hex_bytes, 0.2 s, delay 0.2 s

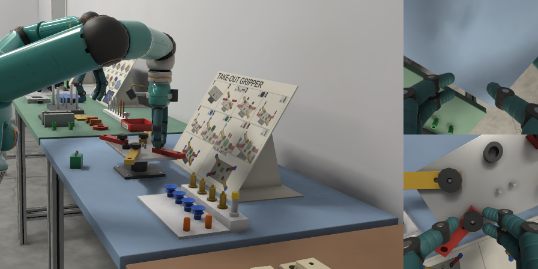R -98 267 1280, 0 100 1, -2 -1 100, 30, tips 0 -23 145, 12 23 147, -12 23 147. L -354 212 1671, 0 100 0, -57 0 -82, 41, tips 0 30 145, 12 -29 146, -12 -29 146. Base. Camera 1217, 1 19 98, 100 -5 0

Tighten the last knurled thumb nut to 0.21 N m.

7F88027FD80A7F8294C31800800800800800800800800800800800800800800800AC5800800800800800800800800800800800800
